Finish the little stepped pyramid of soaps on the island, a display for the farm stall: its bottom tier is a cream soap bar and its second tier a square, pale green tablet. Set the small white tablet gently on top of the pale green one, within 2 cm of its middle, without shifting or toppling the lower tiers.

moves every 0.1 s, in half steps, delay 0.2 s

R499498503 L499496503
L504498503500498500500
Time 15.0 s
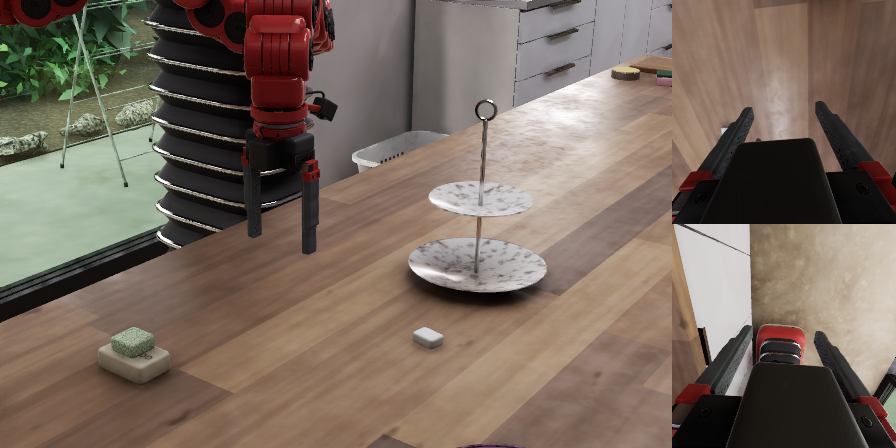C521 R337617584500600500420500560080e338546633 L485617539500600500420500560080e487552588

L511500503498492501500
L522504504497482499500
L531508504496472500500
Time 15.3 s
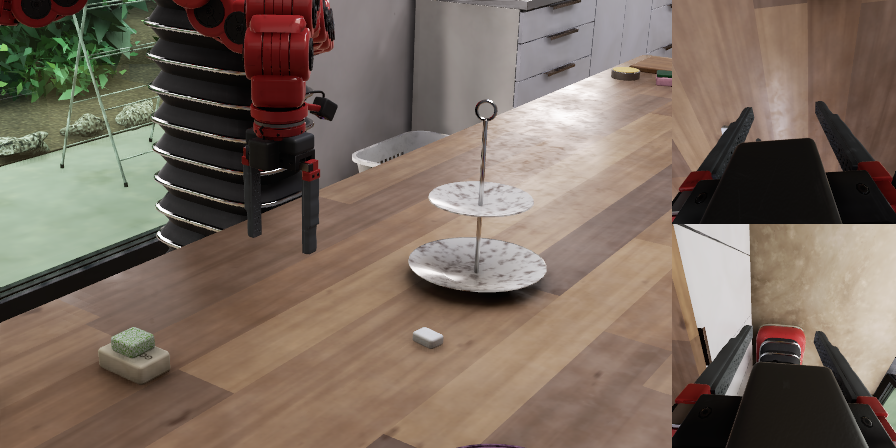C521 R337617584500600500420500560080e338546633 L485617539500600500420500560080e487552588

L543510505496464500500
Re499500498 L552514505496458500500e529500512
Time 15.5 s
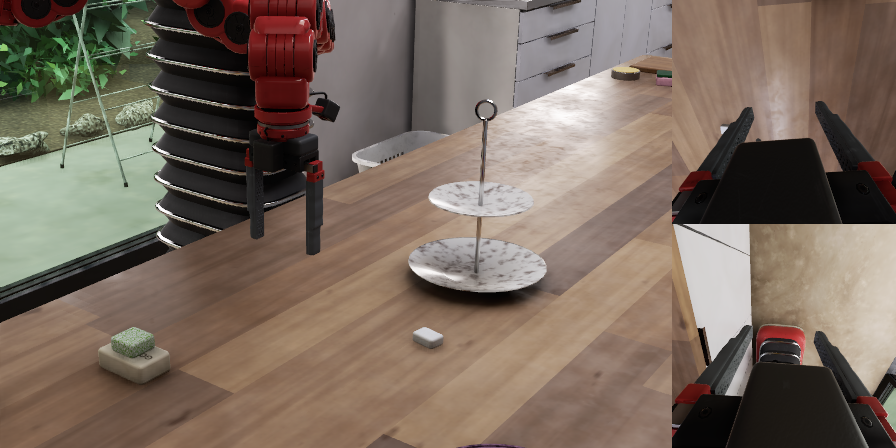C521 R337617584500600501420500560080e338546633 L486617539500600500418500557080e488553589

L561516505495456498500
L568518505495454498500
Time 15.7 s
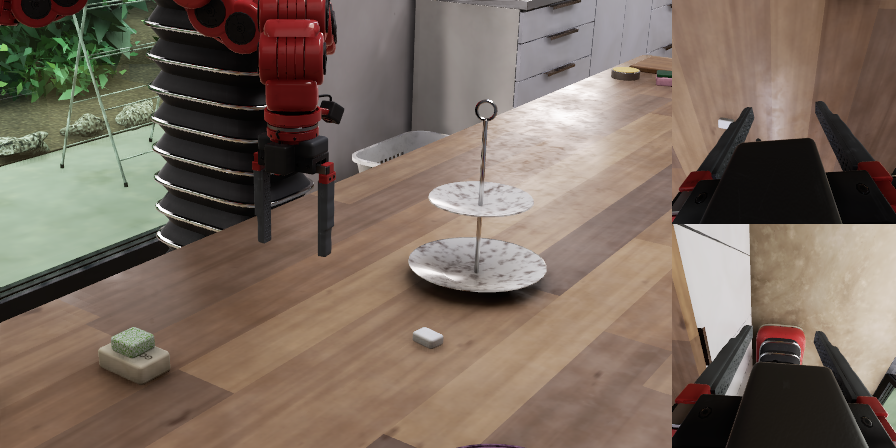C521 R337617584500600501420500560080e338546633 L490618539500600499412500548080e490554590

L571520506495454498500
L573520505493454499500
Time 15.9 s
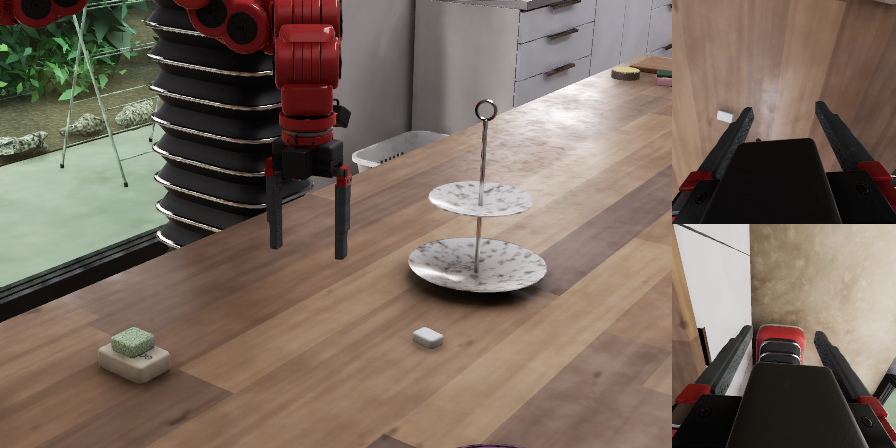C521 R337617584500600500420500560080e338546633 L495620539500600497407501536080e493553591

L573520505493454499500
L572520508494454501500
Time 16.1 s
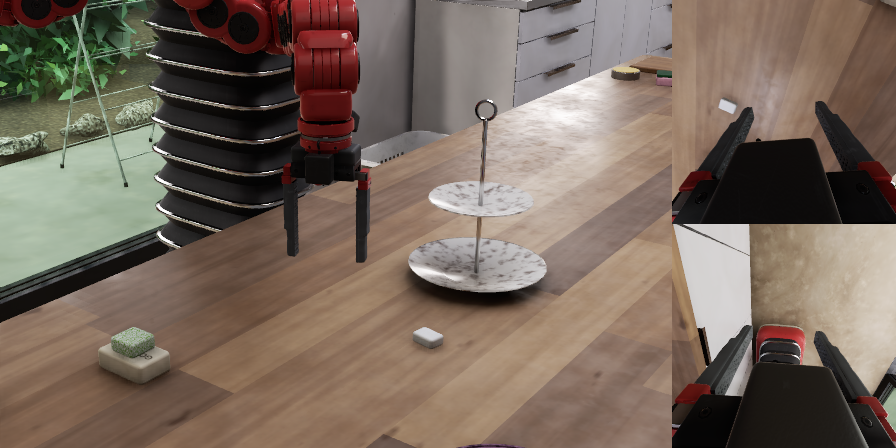C521 R337617584500600500420500560080e338546633 L501622539501600496403502522080e496554592

L573522505495454498500
R500498504 L573526505495454498500
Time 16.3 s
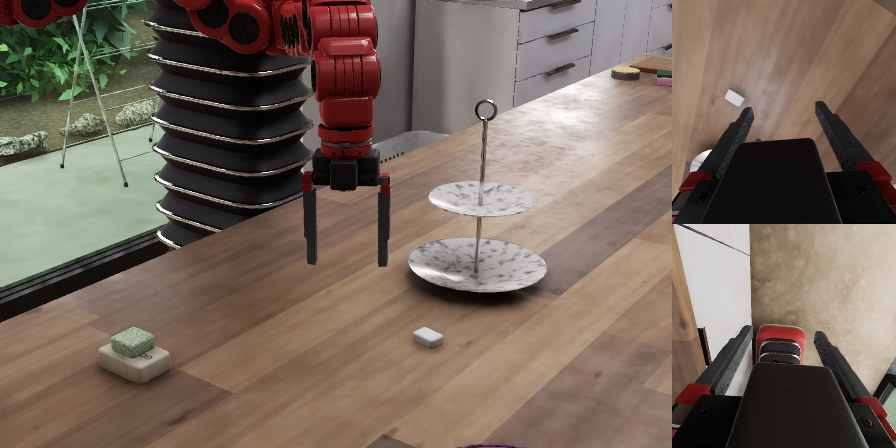C521 R337617584500600500420500560080e338546633 L507624540502600495400502508080e499555593

L567530504495454498500
L565536505495454498476
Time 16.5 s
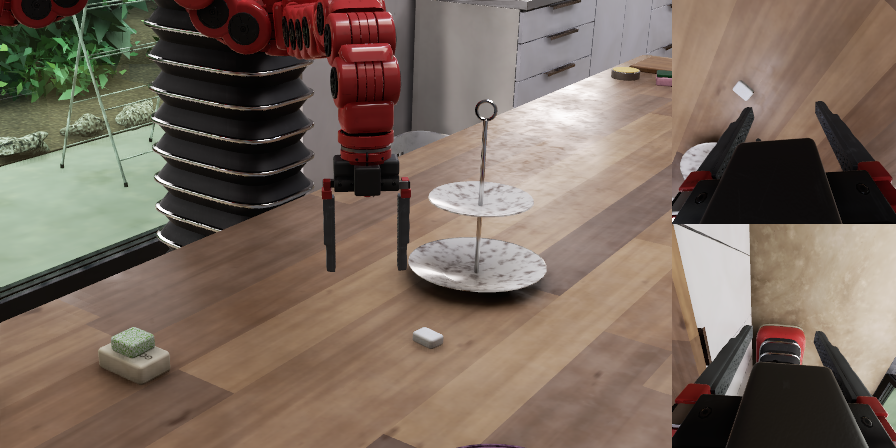C521 R337617584500600500420500560080e338546633 L514626540502600493400502494080e503557593

L558540504495454498500
L552542500493454499500
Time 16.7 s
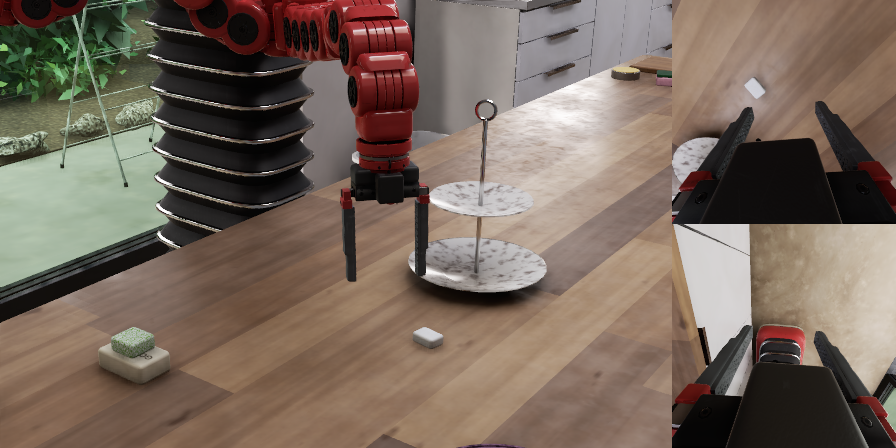C521 R337617584500600500420500560080e338546633 L520629540504600492402502480080e505558593

L540542499493454499500
L531540500493454499500
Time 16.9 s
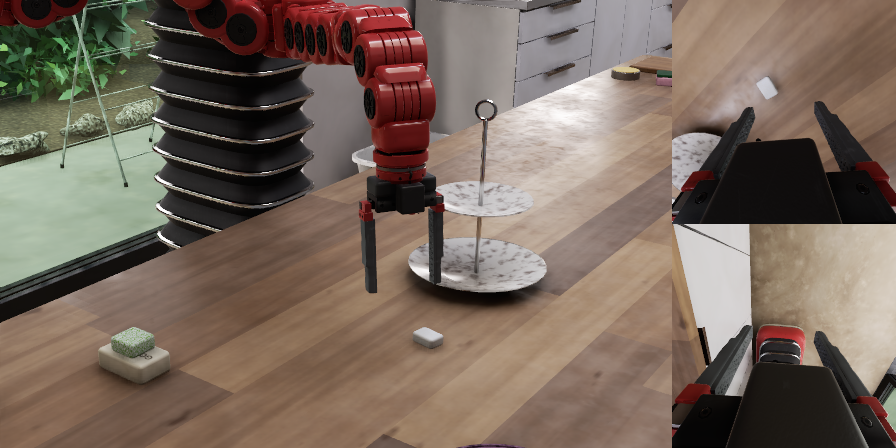C521 R337617584500600500420500560080e338546633 L526633540505600492406502466070e508560593

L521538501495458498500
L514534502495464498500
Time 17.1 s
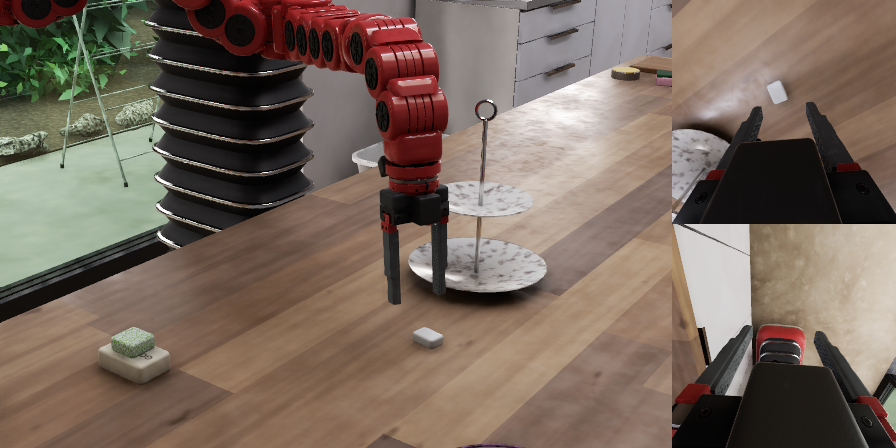C521 R337617584500600500420500560080e338546633 L530637540506599491412501453056e509562593

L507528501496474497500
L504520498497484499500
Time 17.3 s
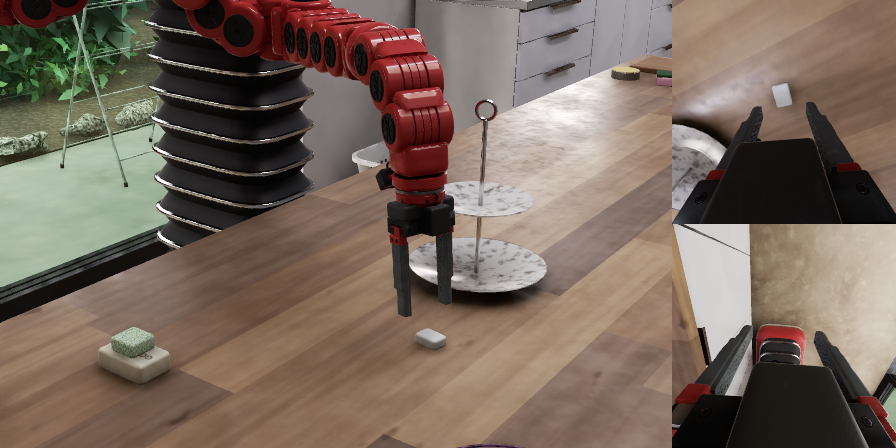C521 R337617584500600500420500560080e338546633 L532640539507599490419500442056e510564592

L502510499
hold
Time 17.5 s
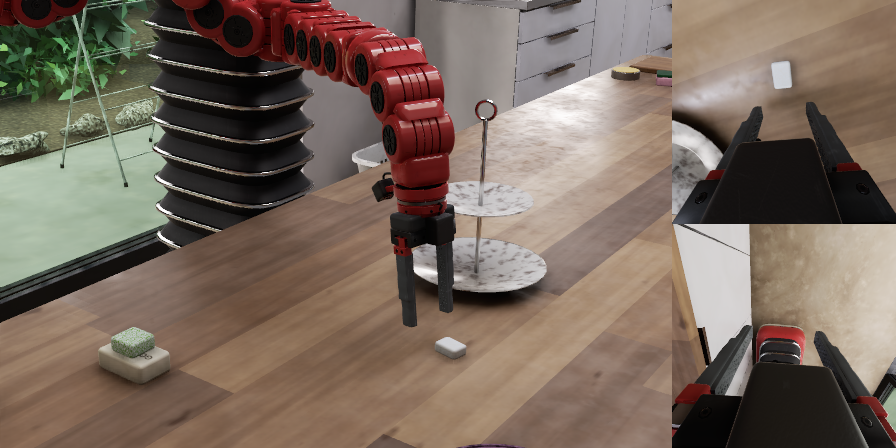C521 R337617584500600500420500560080e338546633 L533644539509599490424500434056e510565592

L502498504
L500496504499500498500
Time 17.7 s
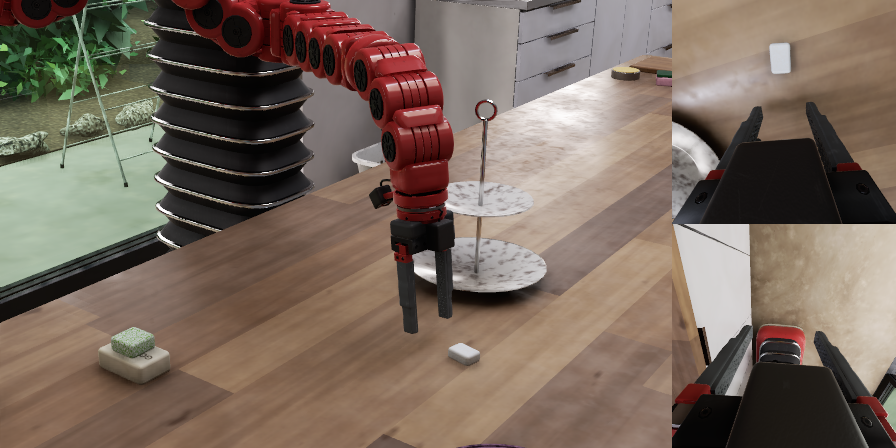C521 R337617584500600500420500560080e338546633 L533645539509599490426500432056e509566591

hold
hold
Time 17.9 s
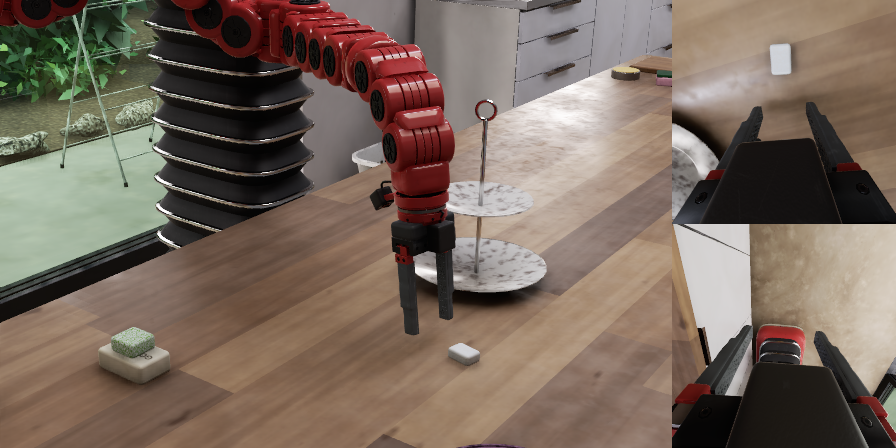C521 R337617584500600501420500560080e338546633 L533645539509599490427500432056e510566591

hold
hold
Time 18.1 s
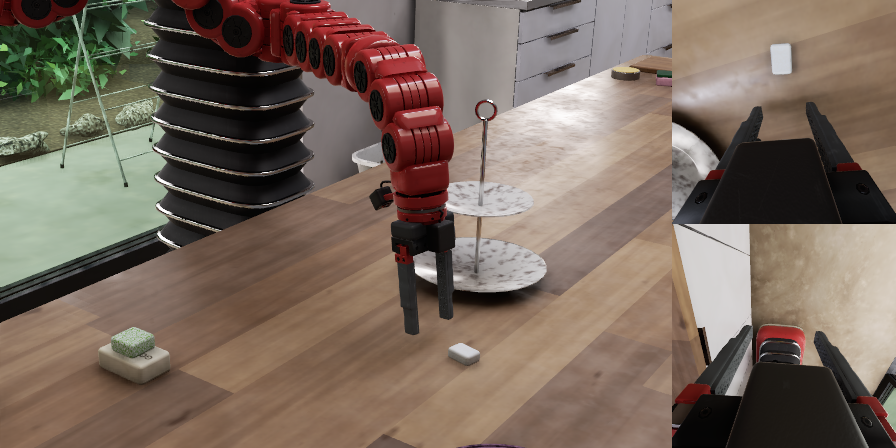C521 R337617584500600501420500560080e338546633 L533645539509599490427500432056e509566592

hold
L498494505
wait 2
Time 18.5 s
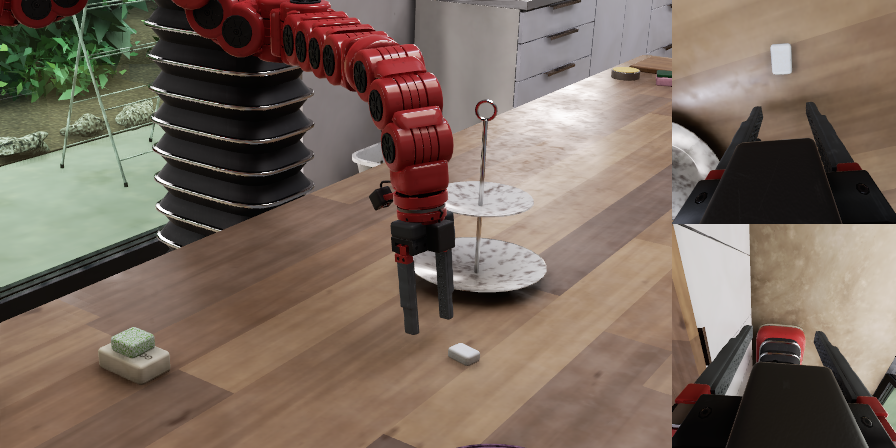C521 R337617584500600501420500560080e338546633 L533645539510599490427500432056e509566592

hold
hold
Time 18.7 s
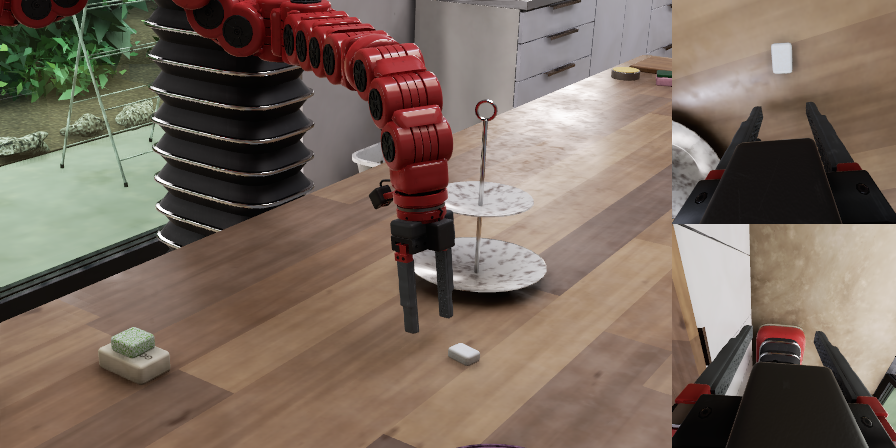C521 R337617584500600501420500560080e338546633 L533645539510599490427500432056e509566592

L511498490495500496500
L522498477488502490500
L534498462483504484500
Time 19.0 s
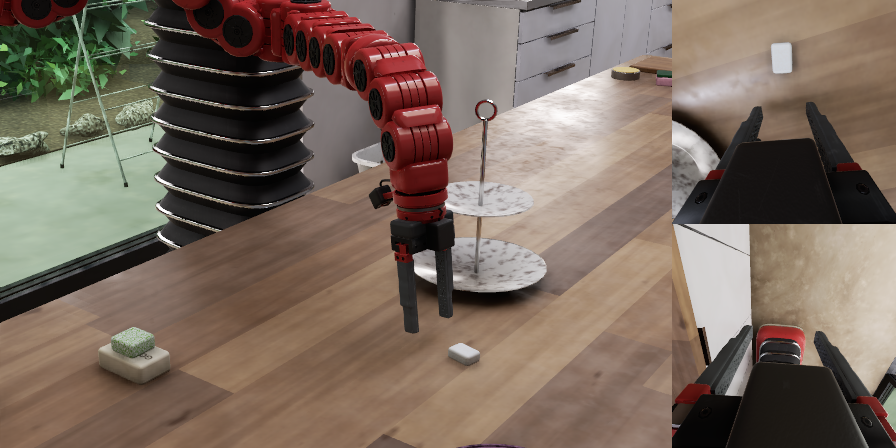C521 R337617584500600501420500560080e338546633 L533645539510599490427500432056e509566592

L540496455480504483500
L537498458482504482500
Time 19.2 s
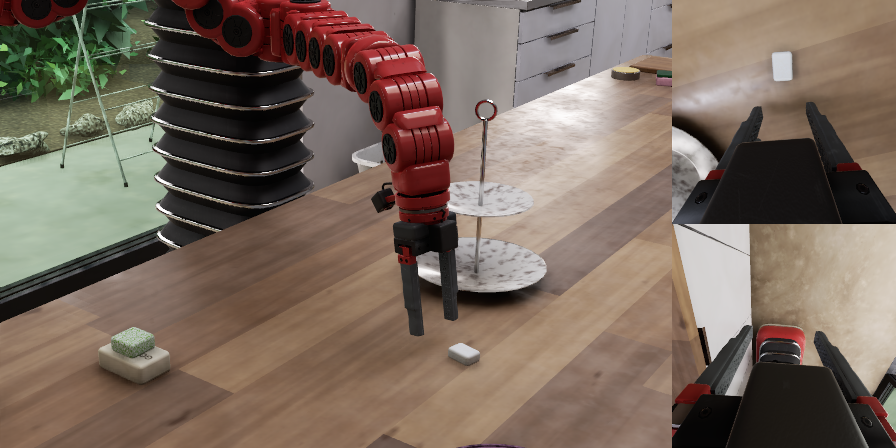C521 R337617584500600500420500560080e338546633 L536645536513598486426500432056e509566592

L532498466483502484500
L518498482
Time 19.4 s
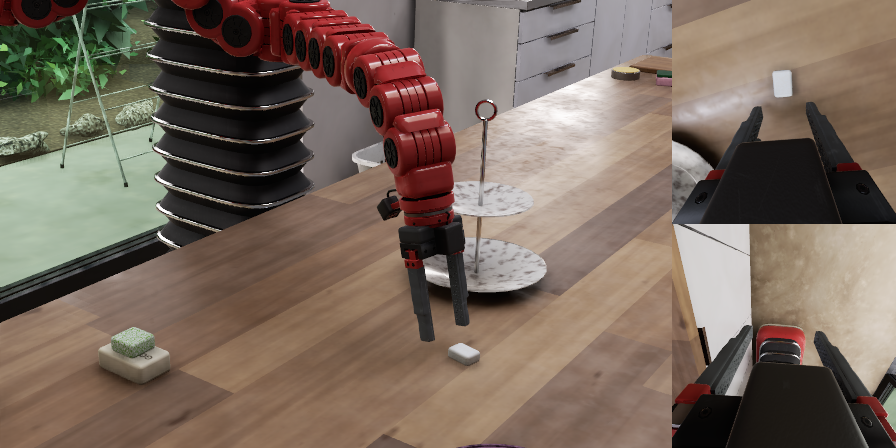C521 R337617584500600500420500560080e338546633 L539645532517597480425500433056e509567591

hold
hold
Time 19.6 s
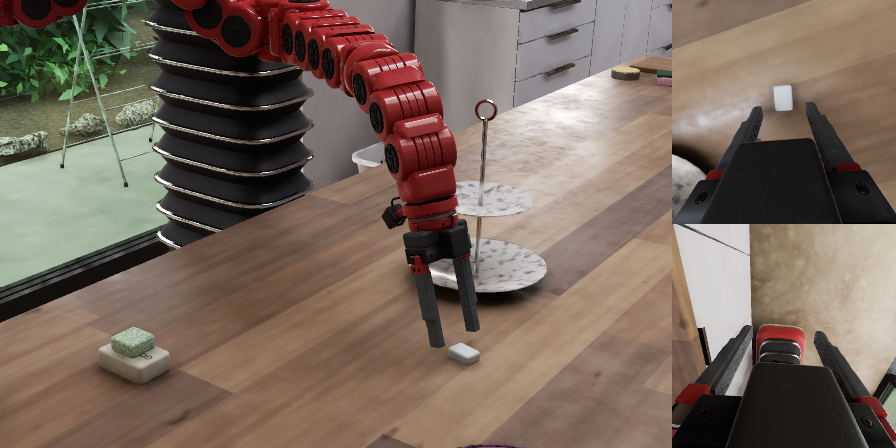C521 R337617584500600501420500560080e338546633 L541645529521595476425500434056e509567591

L502496504
hold
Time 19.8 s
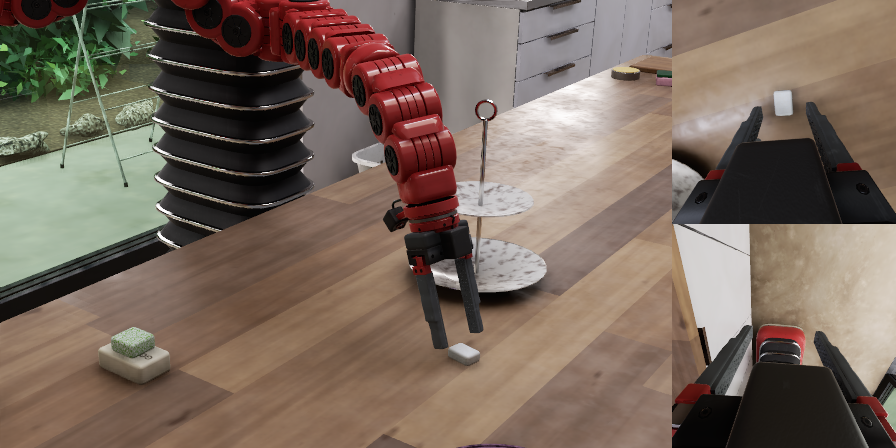C521 R337617584500600500420500560080e338546633 L542645528522594475425500434056e509567591

hold
L500502500
L500504500
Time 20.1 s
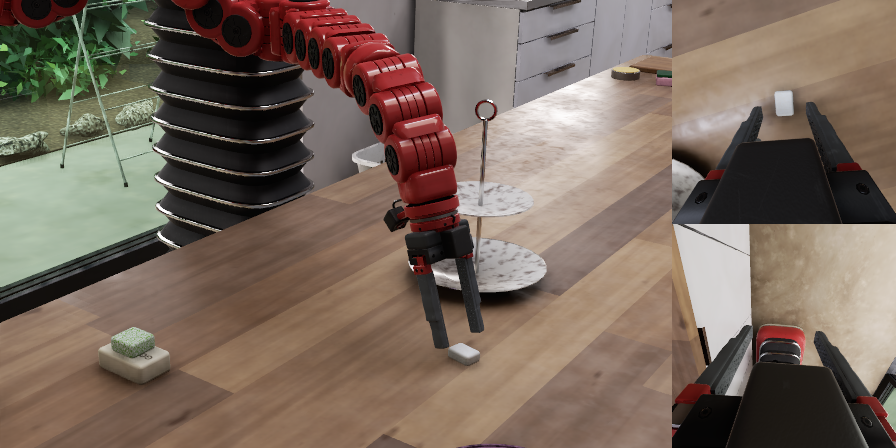C521 R337617584500600501420500560080e338546633 L542645528522594475425500434056e509567591

L502508499497502499500
L503508501
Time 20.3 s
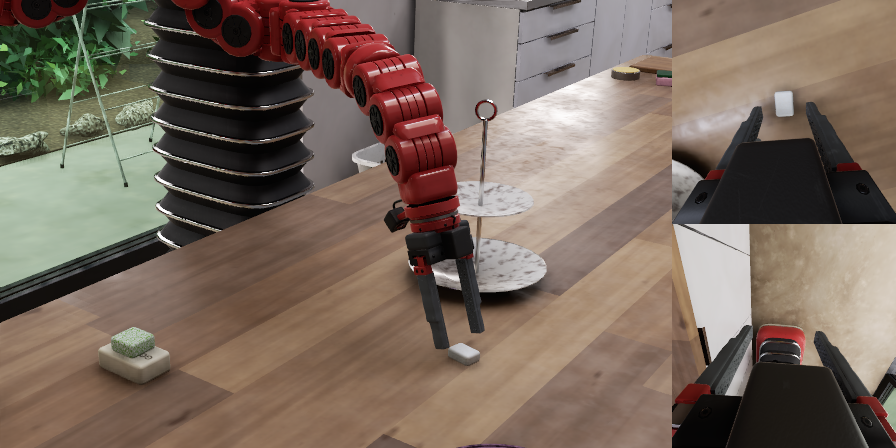C521 R337617584500600500420500560080e338546633 L542646528522594475425500434056e509567591

L503508501
L503506501
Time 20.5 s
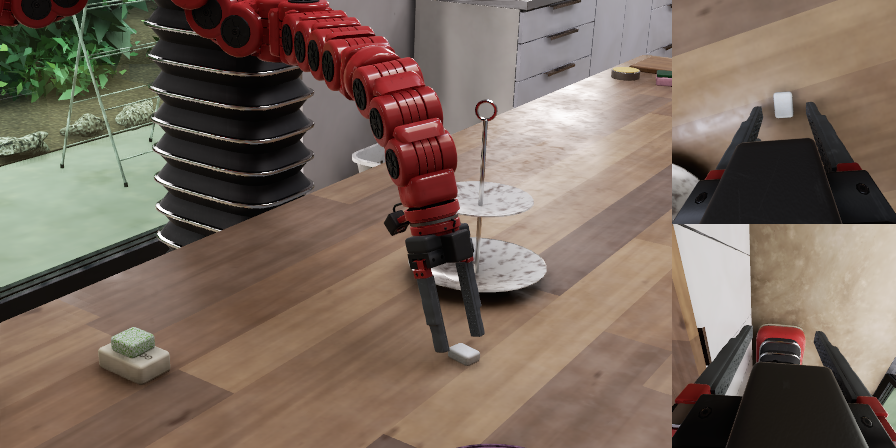C521 R337617584500600501420500560080e338546633 L542647528522594474425500434056e509568591

L502506499
L504508498
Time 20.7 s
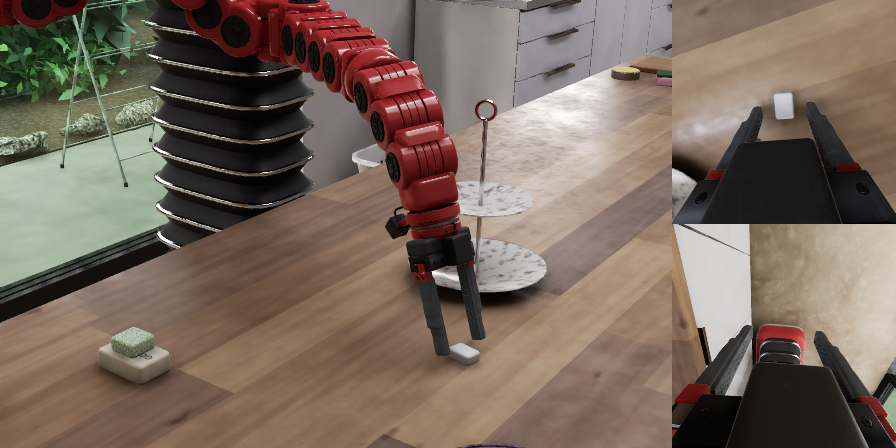C521 R337617584500600500420500560080e338546633 L543648528522594474424500435056e509569591

L501508497
L502506499
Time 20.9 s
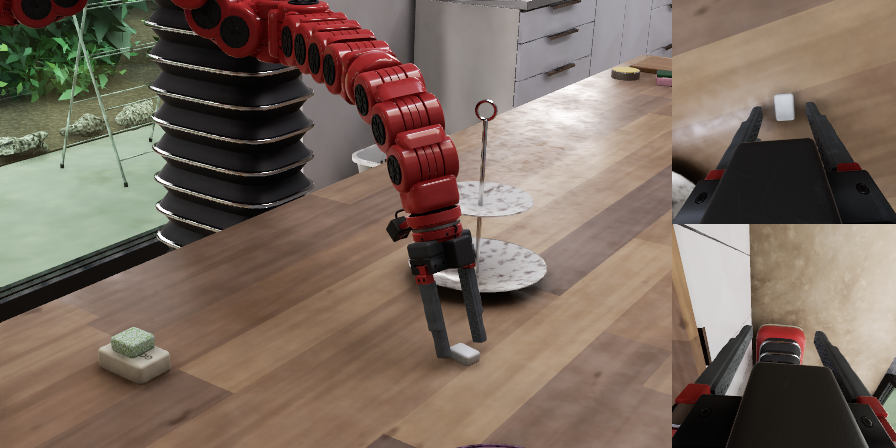C521 R337617584500600500420500560080e338546633 L543648528522594474424500435056e510569591

L503502501
hold
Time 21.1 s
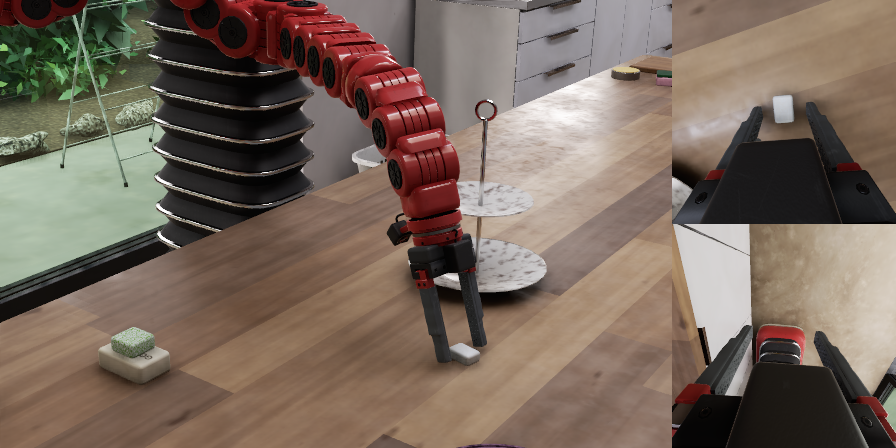C521 R337617584500600500420500560080e338546633 L543650527522594474424500435056e509570590

hold
L499496503500500500460
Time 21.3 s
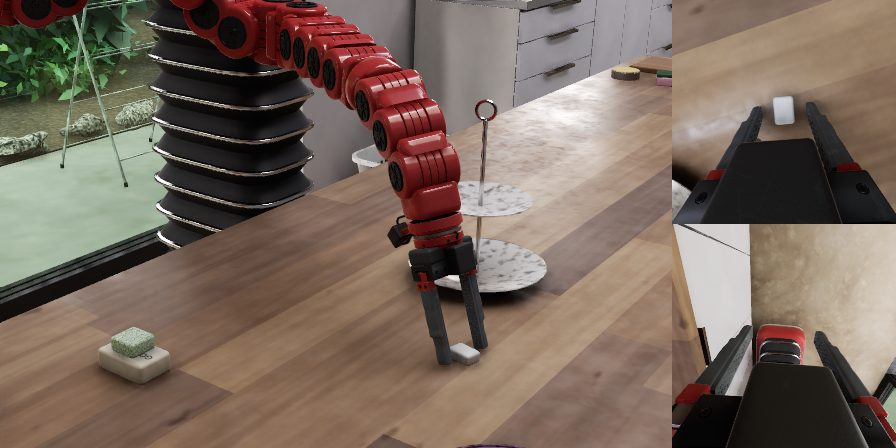C521 R337617584500600500420500560080e338546633 L544650527522594474424500435056e509571590

L499498503500500500460
L499498503500500500460
L499498503500500500460
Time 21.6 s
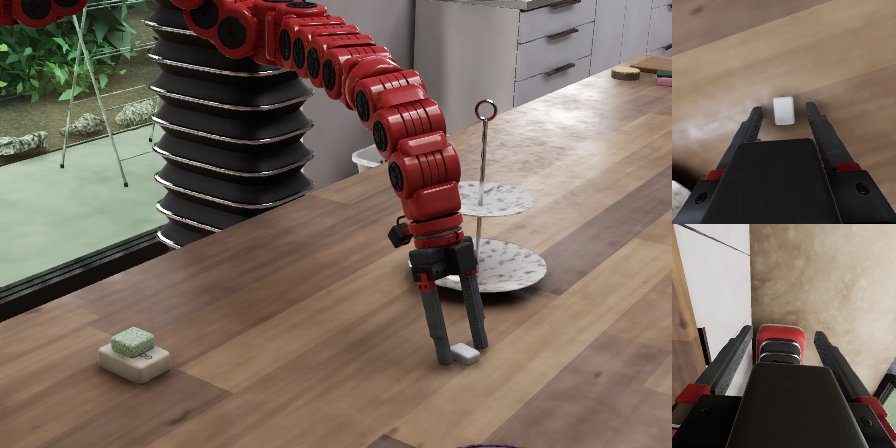C521 R337617584500600500420500560080e338546633 L544650527522594474424500435056e509571589

L499496503500500500473
hold
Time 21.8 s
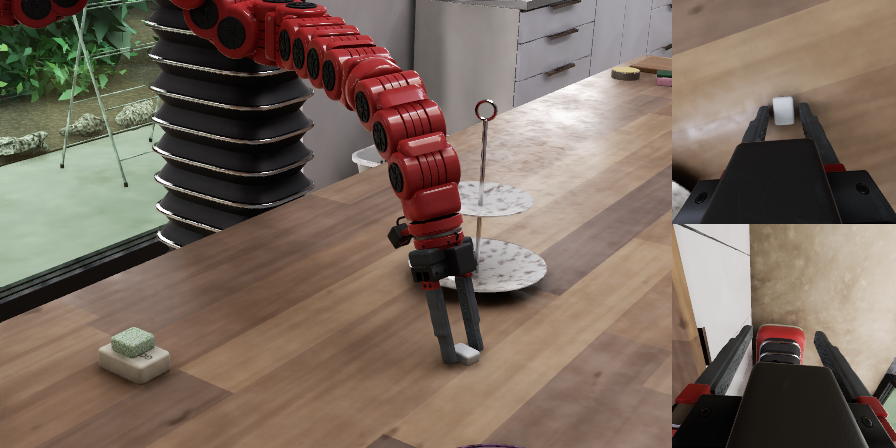C521 R337617584500600501420500560080e338546633 L543650527522594474424500435032e509571589

hold
hold
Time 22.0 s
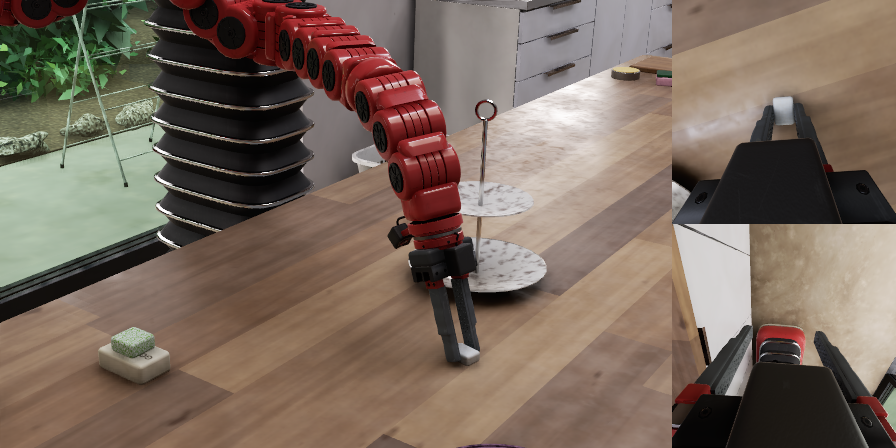C521 R337617584500600501420500560080e338546633 L543650527522594474424500435025e509571589

L500478504
L499456503
L495422503
L483400502
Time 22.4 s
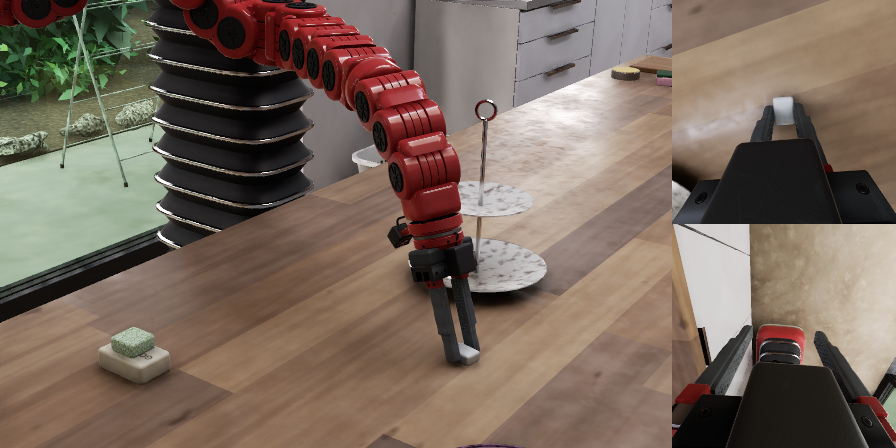C521 R337617584500600501420500560080e338546633 L543650527522594474424500435025e509571589

L454400502500496500500
L419418499501494502500
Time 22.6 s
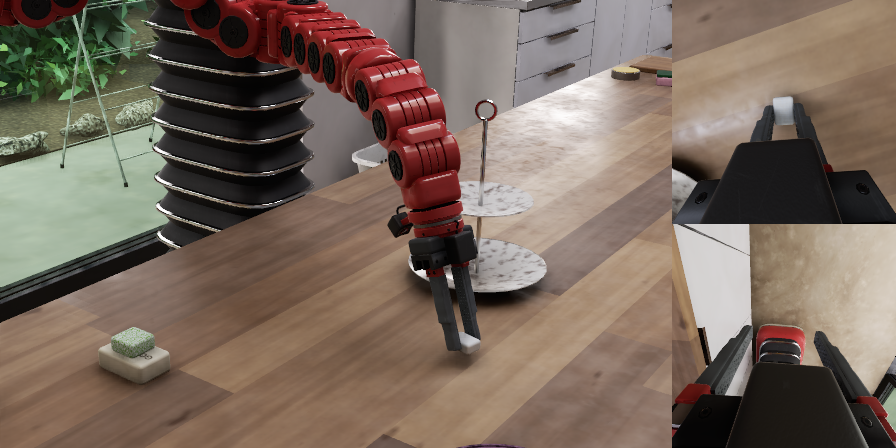C521 R337617584500600501420500560080e338546633 L543644527523594474424500435025e509567590

L385448496504492503500
L370474493504492503500
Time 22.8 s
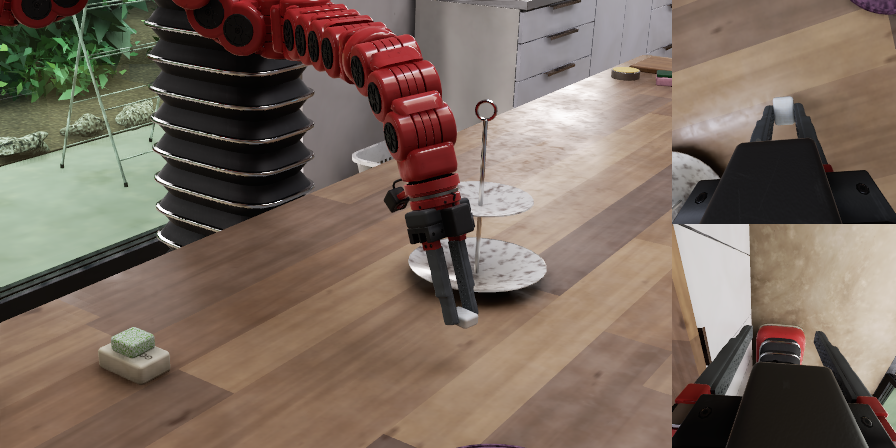C521 R337617584500600501420500560080e338546633 L541635527523593473425500434025e508562592

L361492493507492505500
L359500494510492506500
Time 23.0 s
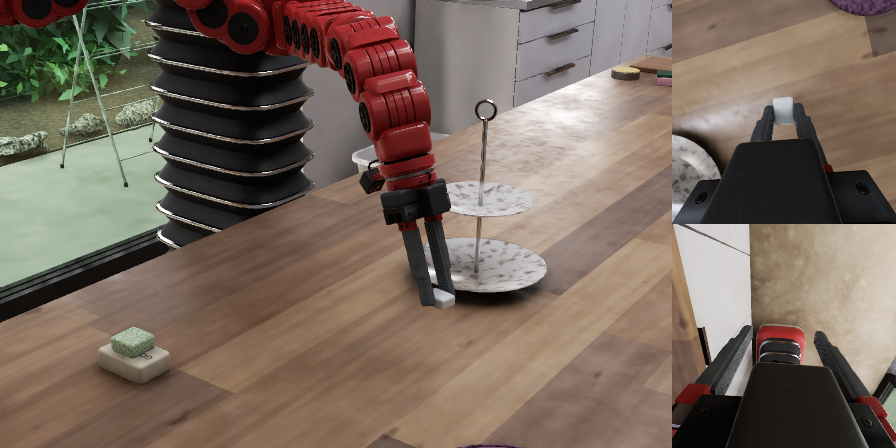C521 R337617584500600501420500560080e338546633 L532630526524594474426500433025e503559592

L358500495513492507500
L359502496513492504500
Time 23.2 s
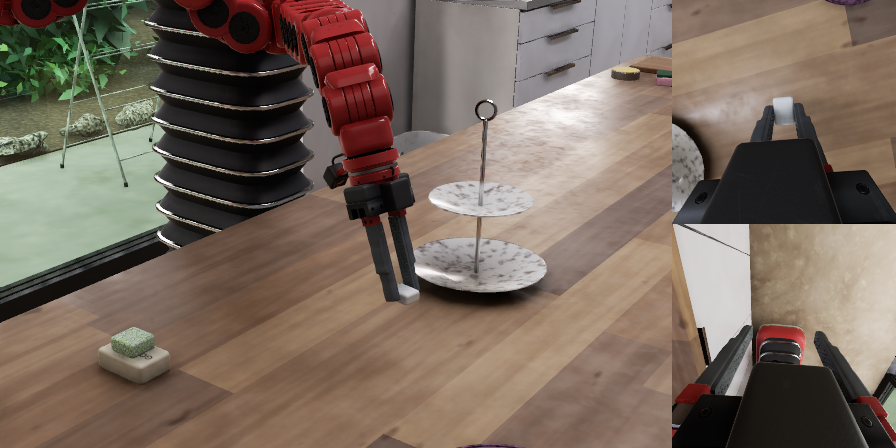C521 R337617584500600501420500560080e338546633 L520629525524594476428500431025e497559591

Re500500496 L359500496513492503500e407508456
L360500496512492501500
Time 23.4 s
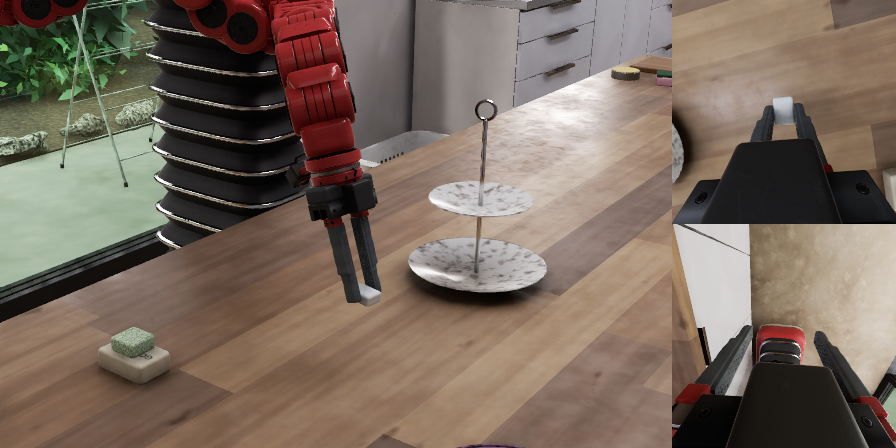C521 R337617584500600501420500560080e338546633 L508629525523595479430501429025e490559589

L361498493508492498500
L363498492504492495500
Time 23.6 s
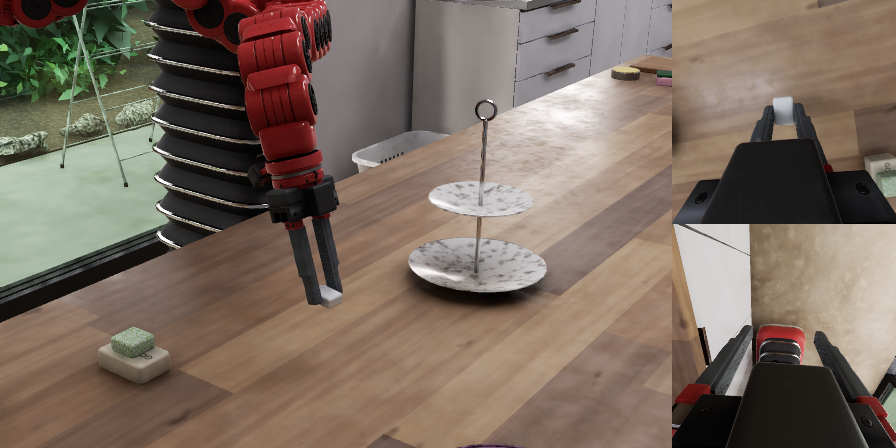C521 R337617584500600501420500560080e338546633 L496629524522596483431503428025e482559586

Re500500496 L361496493500492496500e396514473
Re500502496 L363496492495492496500e393522481
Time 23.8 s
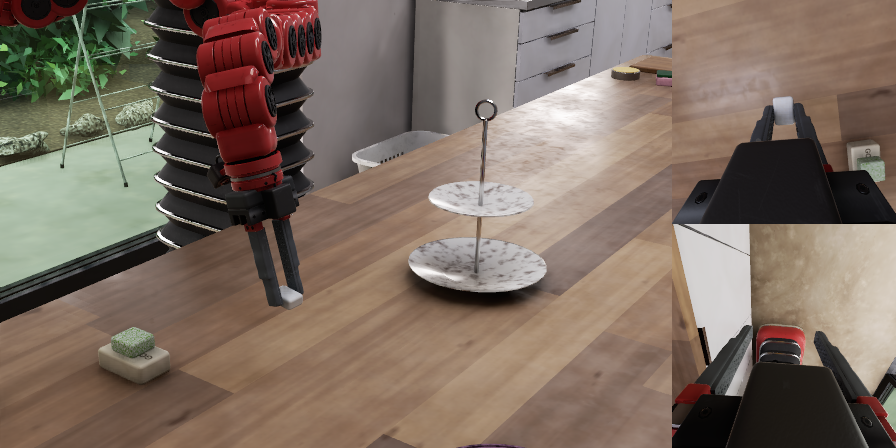C521 R337617584500600501420500560080e338546633 L484629523523596487433506426025e474559582

L363500492492492497500e394524487
L369504491491494496500e400520489
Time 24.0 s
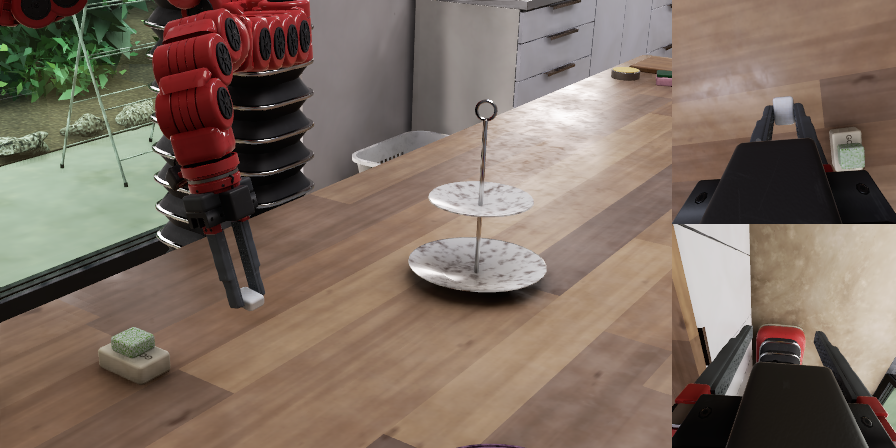C521 R337617584500600501420500560080e338546633 L472629522525596488435507424025e465560580

Re501496497 L384510490487494497500e411518494
L403520491488496499500e424524501
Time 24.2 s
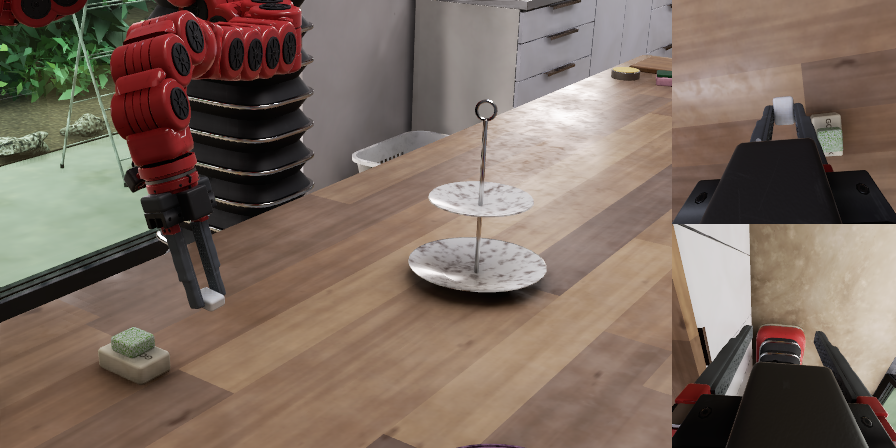C521 R337617584500600501420500560080e338546633 L460629522526596487437506423025e456562579

L431526493489496501500e437542505
L456530498489498501500e448560513
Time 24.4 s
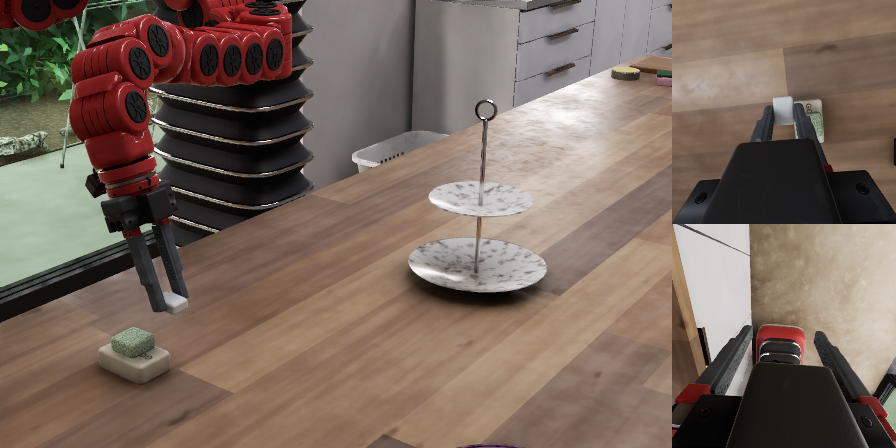C521 R337617584500600500420500560080e338547634 L449630521527595484438505421025e448564578

L480520501e467550510
hold
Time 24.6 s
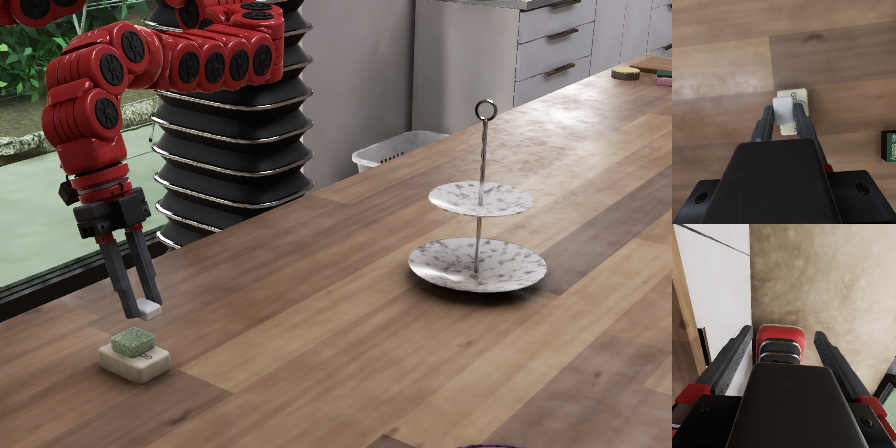C521 R337617584500600501420500560080e338546633 L442633520528594482439502420025e442566579

hold
hold
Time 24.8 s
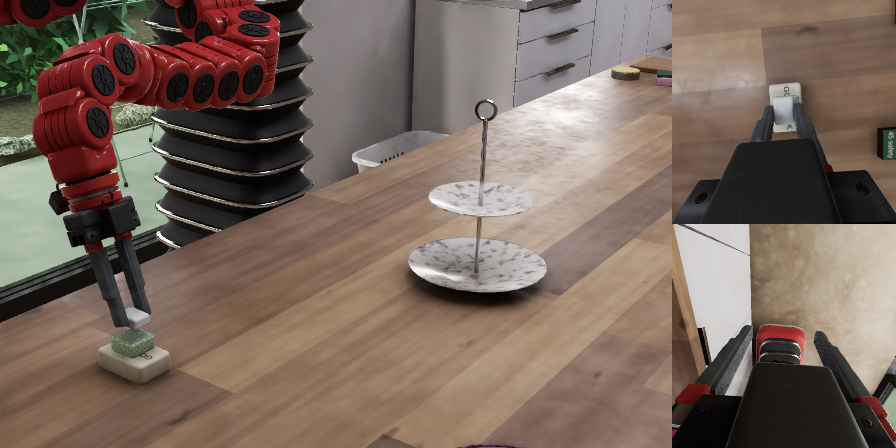C521 R337617584500600501420500560080e338546633 L439635520527594479440500420025e439572581

hold
hold
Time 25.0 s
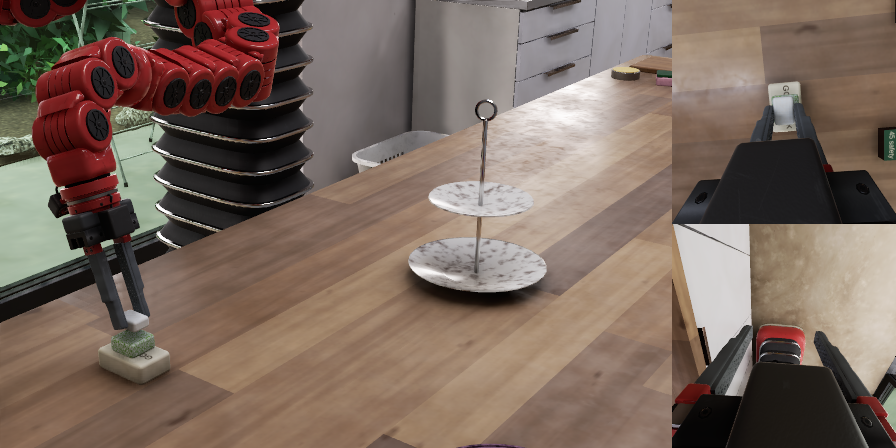C521 R337617584500600501420500560080e338546633 L439635520527594479440500420025e439572581

L499498503
L499502503
L498506501
L498508501
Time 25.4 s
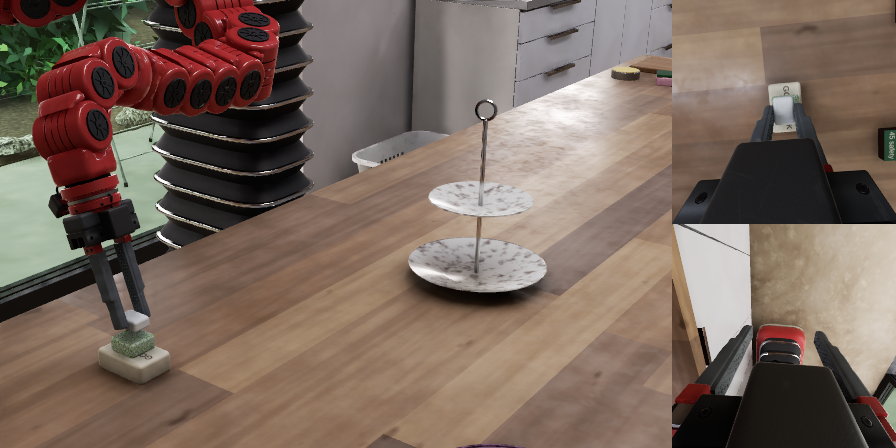C521 R337617584500600501420500560080e338546633 L439636520527594479440500420025e439572581

L496510502500500500500
L496508502
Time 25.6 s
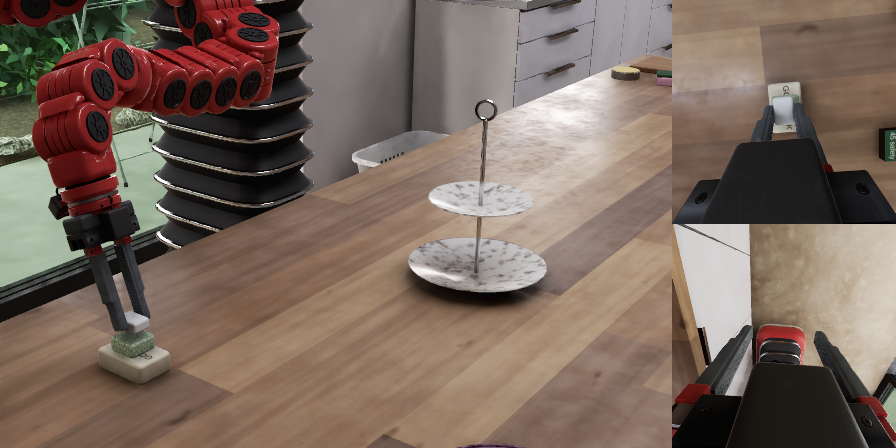C521 R337617584500600500420500560080e338546633 L439636520527594479440500420025e439573581

L499506503
hold
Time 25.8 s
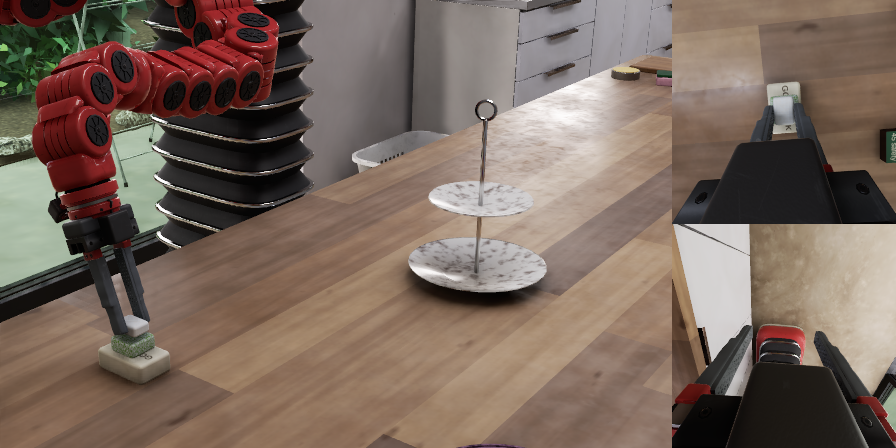C521 R337617584500600501420500560080e338546633 L439637519527594479440500420025e438573581

hold
hold
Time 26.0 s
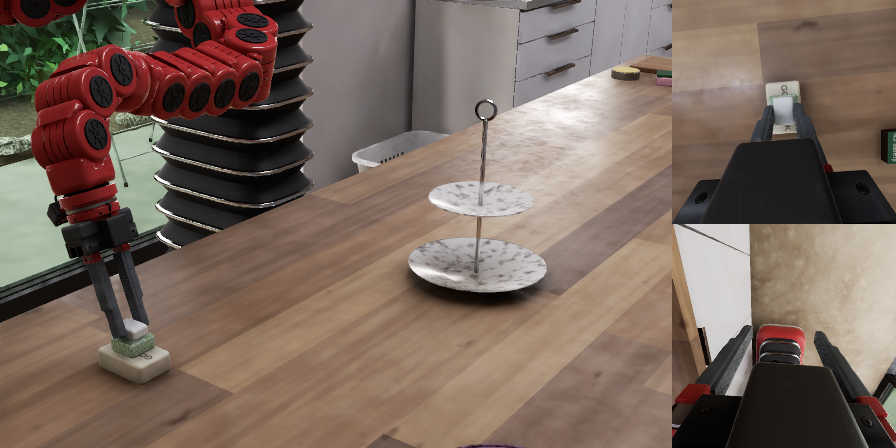C521 R337617584500600501420500560080e338546633 L439638519527594479440500420025e438574580

L500500504500500500517
hold
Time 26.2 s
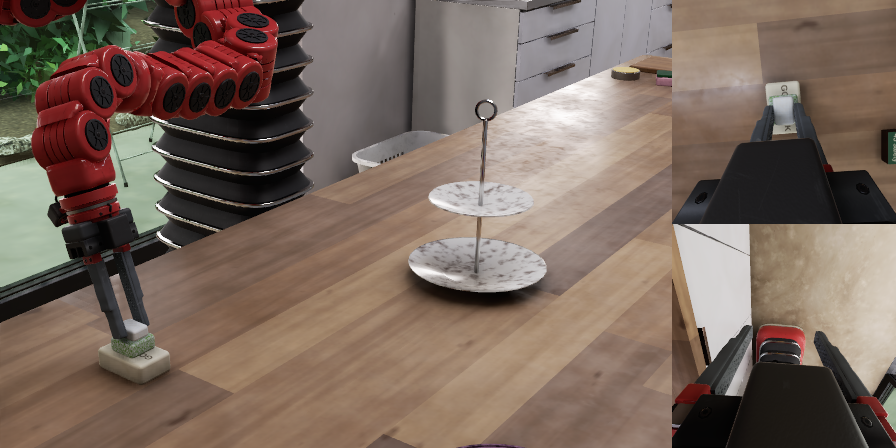C521 R337617584500600500420500560080e338546633 L439638519527594479440500420025e438574580

L499498503
hold
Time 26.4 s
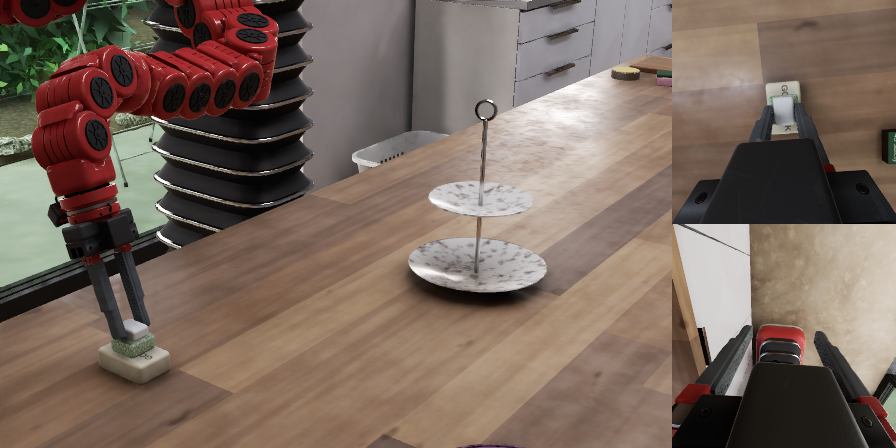C521 R337617584500600501420500560080e338546633 L439639519527594479440500420035e438574580

L499490503
L500480504
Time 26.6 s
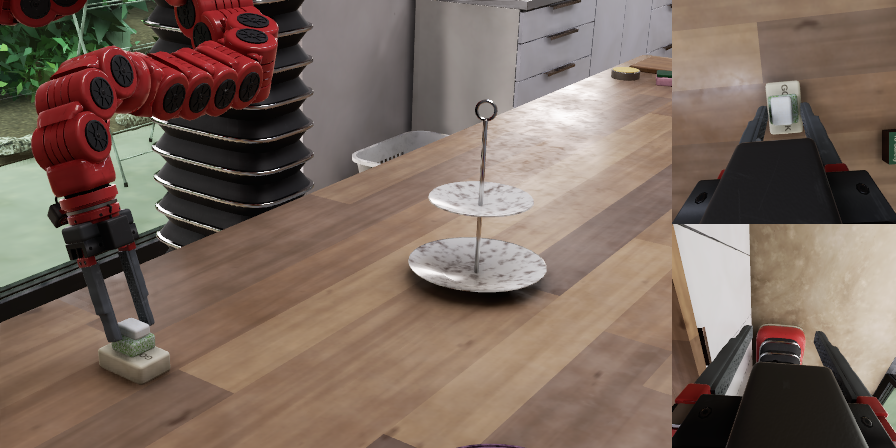C521 R337617584500600501420500560080e338546633 L439639519527594479440500420042e438574580

L500464504500500500538
L499448503
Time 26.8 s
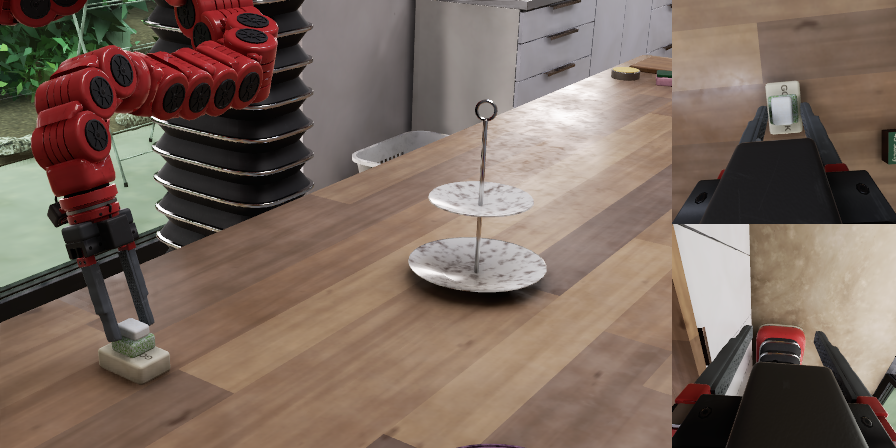C521 R337617584500600501420500560080e338546633 L439638519527594479440500420042e438574580

L499432503
L499420503
